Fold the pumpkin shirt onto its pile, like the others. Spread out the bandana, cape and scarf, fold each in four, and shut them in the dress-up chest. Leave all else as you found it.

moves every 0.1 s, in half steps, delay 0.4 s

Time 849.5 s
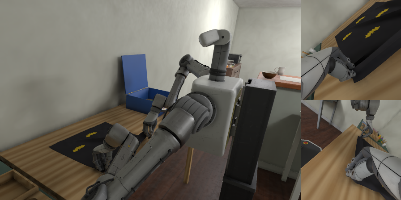C518 R508648534500600500445500416000t517542635i526552635m508556637r489552631e568539600 L452652455506600496584493446000t517459634i526448635m505449635r489449632e472612354

Rt506544475 Lt506457476
Rt506544475 Lt506457476
R503500500t506544475 L503504497t505460478i492522488m500511493r500499500
R504500501501502499500t506544475 L507504493t501480491i497504497m501495499r500486502
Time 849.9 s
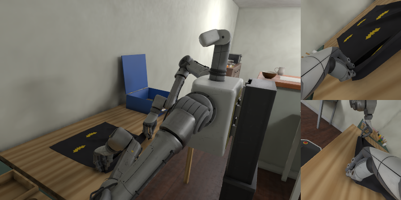C518 R508649534500600500445500416000t517542635i526552635m508556637r489552631e568540600 L453653455500600500584500446000t517459634i526448635m505449635r489449632e476614353

R506500500t506544475 L510504490t496515500i501478502m501475501r500467502
R506500500t506544475 L510504490t494534500i500463501m501463501r500465500
R507500499t506544475 L510502493t493541500i500466499m500467500r500477498e500496494
R506500497t506544475 L507502496t496524499i497467496m500474498r500489498
Rt506544475 L504502496t499507499i496479495m500479497r500492499
R503500497t506544475 L506502494i497486496m500483498
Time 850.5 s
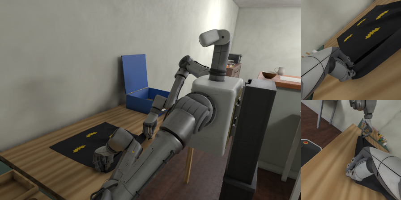C518 R508649534501600500445500416000t517542635i526552635m508556637r489552631e568540600 L453654454500600500584500446000t517457633i526441636m506441635r489434634e476614352

R506500497t506544475 L508500494i498495499
R507500496t506544475 L508498494i499501501m499496501
Rt506544475 L507498496i501506503m500502502
R506500497t506544475 L507500496i502510503m500510502
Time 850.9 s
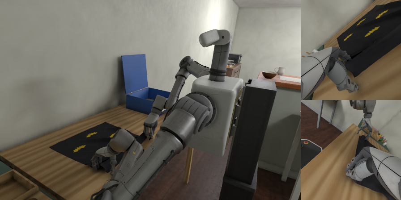C518 R509650534501600500445501417000t517542635i526552635m508556637r489550630e569541600 L455654453500600500584500446077t511494634i524399633m507403633r489408632e477614351

R506500497t506544475 L507500496i502509502m500510501
R506500497t506544475 L507498496i501506501m500508501
R506500497t506544475 L507500496m500506501
R506500497t506544475 L507500496m500504501
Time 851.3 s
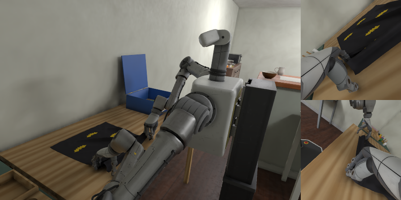C518 R510650533501600500445501417000t517542635i526552635m508556637r489548629e569542601 L456654452500600500584500446082t511493634i523396633m506394634r489405631e477614350

R504500496t506544475 L507500496
R504500496t506544475 L508500494
R506500497t506544475 L508500494
R506500497t506544475 L507500496
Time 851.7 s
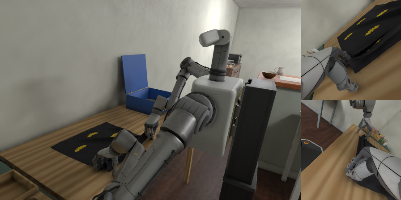C518 R511650533501600500445501417000t517542635i526552635m508556637r489548629e570543601 L457654451500600500584500446073t511493634i524405635m506404635r489405631e478614349

Rt506544475 L507502496
R504500496t506544475 L507502496
R506500497t506544475 L507500496
R506500497t506544475 L507500496
